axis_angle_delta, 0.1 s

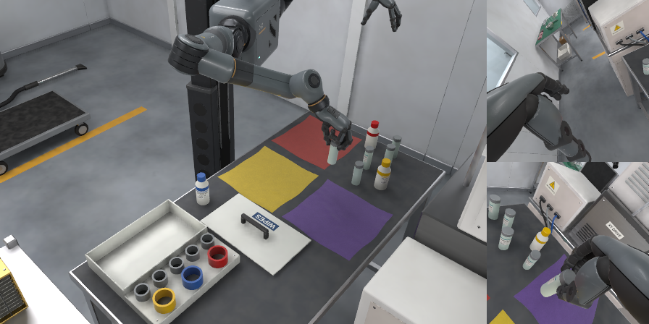R 487 -308 192, 1 0 -100, 100 -3 1, 21, tips 16 27 123, 25 65 125, 6 64 124, -14 43 56. L 478 266 360, -1 -1 -100, -100 0 1, 96, tips 17 13 122, 29 -106 123, 6 -107 125, -18 -107 121. Base. Camera 701 -1469 1039, -32 71 -63, 91 41 0

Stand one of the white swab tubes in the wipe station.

right position: -0.9 -4.5 0.1; rotation: 0.00 0.00 -1.00 5.5; gripper: 0.6; thumb: 0.2 1.1 -0.3; index: -0.1 -0.7 -0.2; middle: 0.0 -0.4 -0.1; ring: 0.0 0.0 0.0
left position: 0.0 0.1 0.0
base: 0.0 0.0 0.0
